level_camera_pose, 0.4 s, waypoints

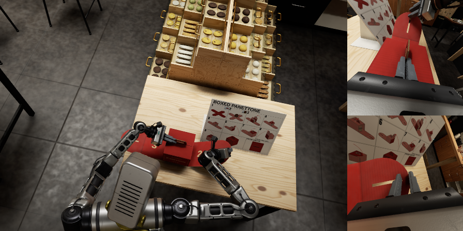R 406 1352 509, 71 56 43, 67 -73 -15, 20. L 121 1399 571, 91 37 -20, -22 0 -98, 4. Base. Camera 1539, 7 88 46, 100 -8 0
R601838377571556543567427485020 L530850393591537480478500402004 B500500500

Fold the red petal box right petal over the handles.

R597834378575550542560421486034 L530850393591537480478500402006
